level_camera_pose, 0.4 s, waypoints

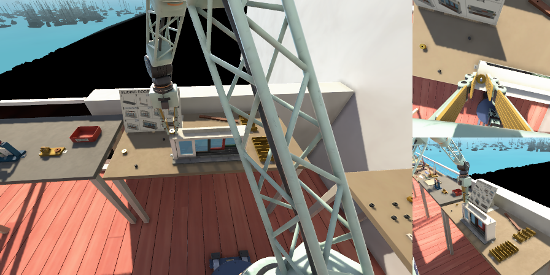R -189 564 656, 0 100 0, 99 0 16, 28. Base. Camera 783, 0 69 72, 100 0 0
R453641414500600500599500516028 B500500500

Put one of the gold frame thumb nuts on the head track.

R452641414500600500588500453000
